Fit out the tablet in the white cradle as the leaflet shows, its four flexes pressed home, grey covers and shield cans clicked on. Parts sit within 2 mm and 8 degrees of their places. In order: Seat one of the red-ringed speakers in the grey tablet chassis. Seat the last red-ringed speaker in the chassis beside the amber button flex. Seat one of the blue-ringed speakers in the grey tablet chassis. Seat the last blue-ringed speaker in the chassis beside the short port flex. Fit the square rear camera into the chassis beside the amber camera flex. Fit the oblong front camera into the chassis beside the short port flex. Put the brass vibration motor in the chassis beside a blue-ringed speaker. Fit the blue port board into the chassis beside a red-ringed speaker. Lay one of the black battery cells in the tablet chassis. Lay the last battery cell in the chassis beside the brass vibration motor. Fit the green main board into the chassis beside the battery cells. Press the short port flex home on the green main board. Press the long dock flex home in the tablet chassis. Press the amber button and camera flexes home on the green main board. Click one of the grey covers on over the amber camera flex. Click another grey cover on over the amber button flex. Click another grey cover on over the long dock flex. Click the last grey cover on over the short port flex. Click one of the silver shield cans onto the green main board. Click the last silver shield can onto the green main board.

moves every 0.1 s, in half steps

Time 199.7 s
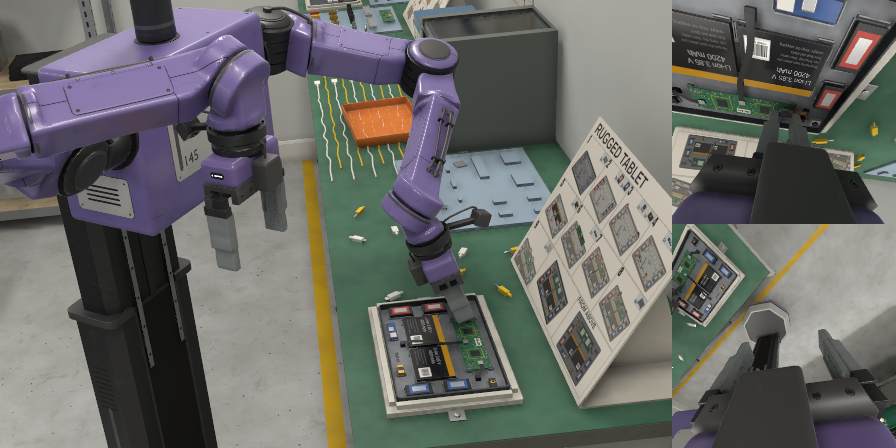C528 R464643504500600501451501413094e385592476 L535715569534594502493500600017e530639647

L499510502
L499508502
hold
hold
L502502501500500500503
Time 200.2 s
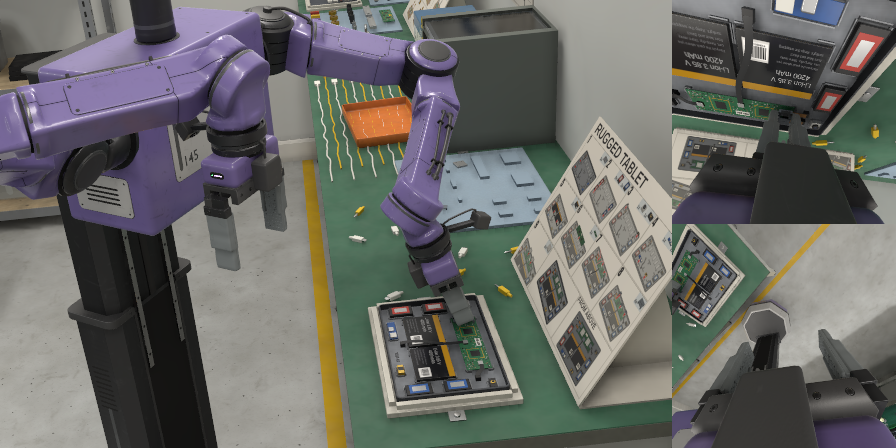C528 R464642504500600501451501413094e385592476 L535716569534594502493500600017e530639647

L500500500
L497492501
L496486500501500503500
L492486499499500519500
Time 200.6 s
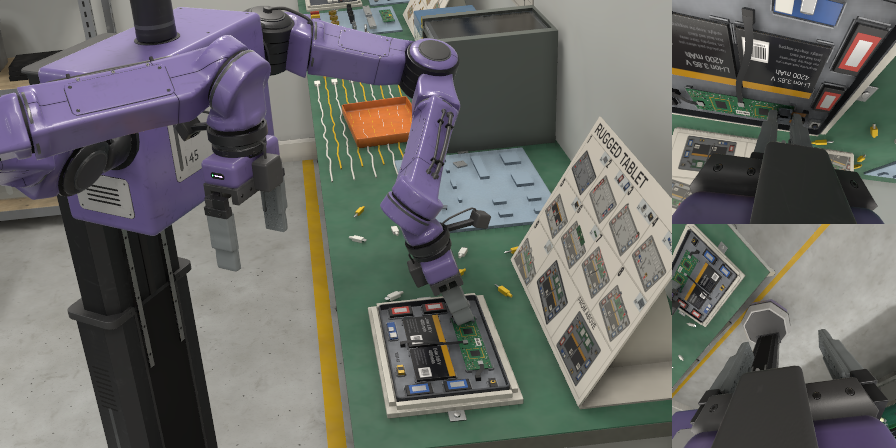C528 R464643504500600501451501413094e385592476 L534715569534594502493500600020e530639647

L490494498497500538500
L489500500497500553500
L491506501496500555479
L494506500497500542500
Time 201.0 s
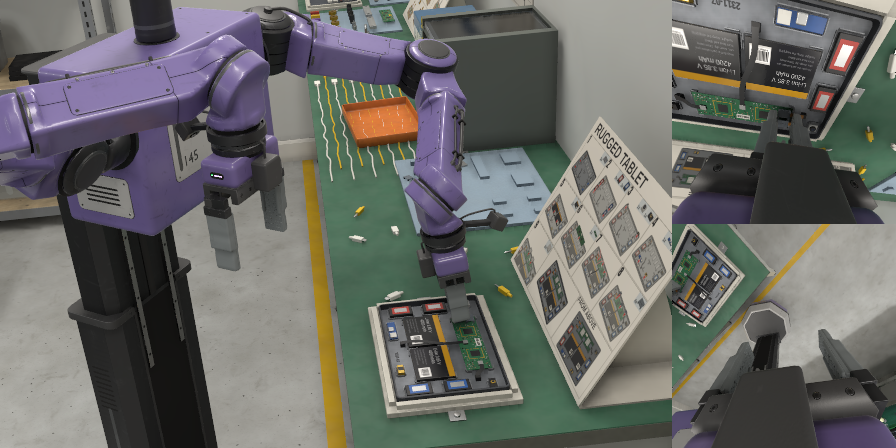C528 R464642504500600501451501413094e385592476 L533715569510599501493500600009e529640650

L496506498
L498508499
L498512499
L500518500
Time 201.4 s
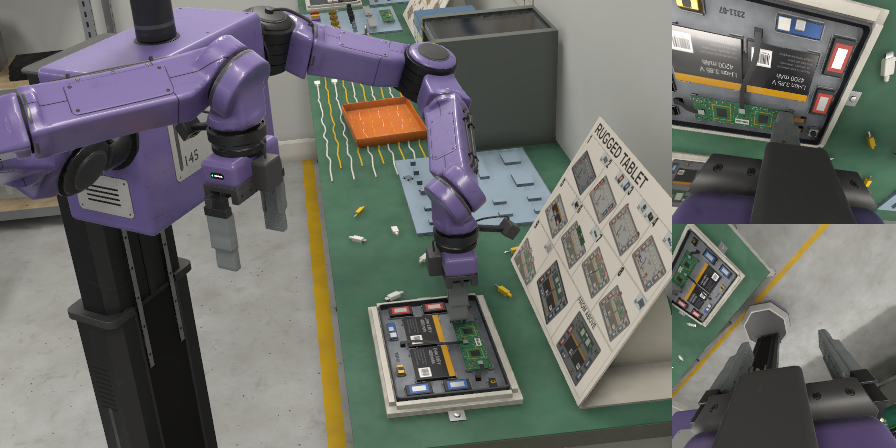C528 R464642504500600501451501413094e385592476 L532716568500600500493500600000e529641650

L499520502
L499522502
hold
hold
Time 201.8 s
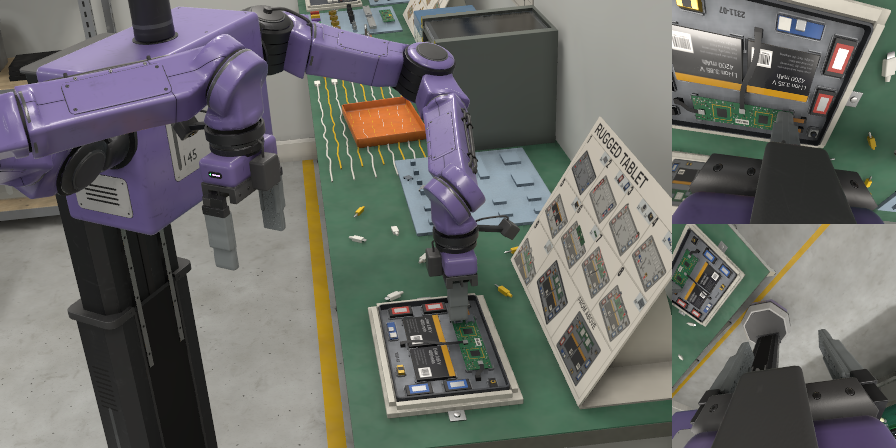C528 R464642504500600500451501413094e385592476 L532716568500600500493500600000e529642650

L499510502e497512503
L499498502
L499482502500500496500
L499468502501500487530
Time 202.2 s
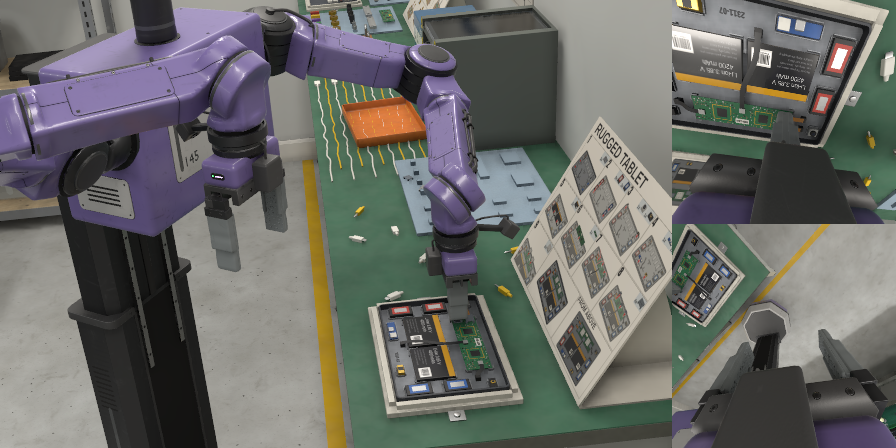C528 R464643504500600501451501413094e385592476 L532716569500600500493500600000e529642650

L500462500501500466500
L497466501504500450500
L498474499503500447500
L501482498503500458500
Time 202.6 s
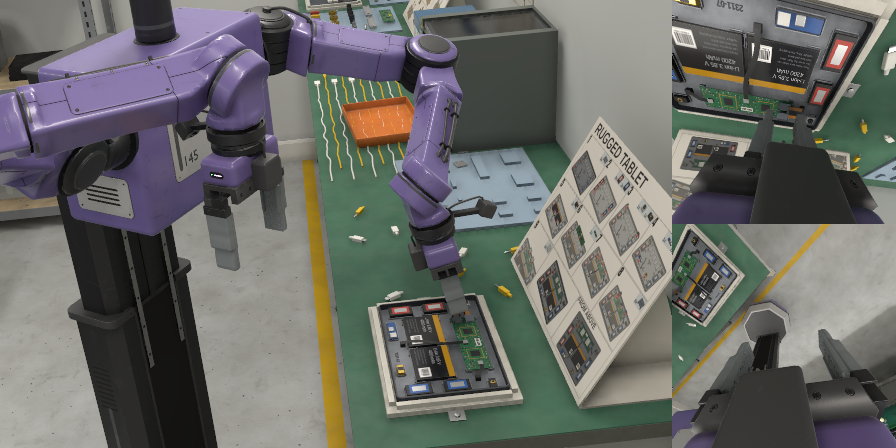C528 R464642504500600501451501413094e385592476 L532710569526597502493500600030e530638649

L501490498502500475500
L500494500501500487500
L500496500500500494500
hold
